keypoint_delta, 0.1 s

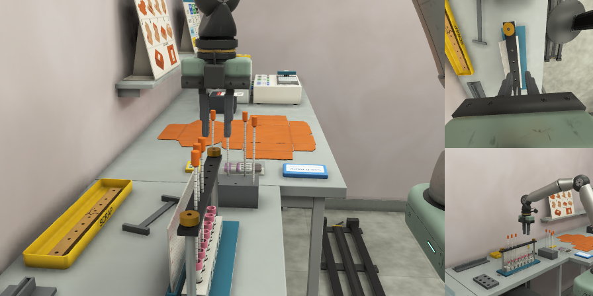R -10 203 758, -1 100 -2, 100 0 -9, 26. Camera 442, 0 30 95, 100 0 0

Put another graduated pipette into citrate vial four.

R516500545502500502502500502
